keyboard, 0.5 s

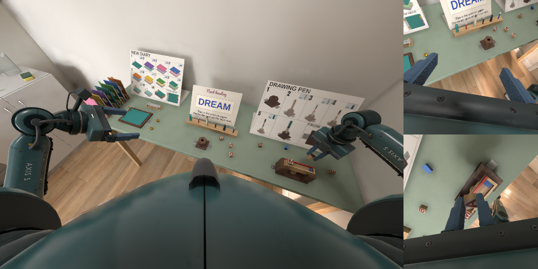R 470 501 274, 0 100 0, 45 0 -89, 21. L -258 353 319, 58 63 52, 58 13 -80, 110. Base. Camera 647, 0 79 61, 100 0 0

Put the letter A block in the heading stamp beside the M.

R> a29 f10 s13 e34 x21
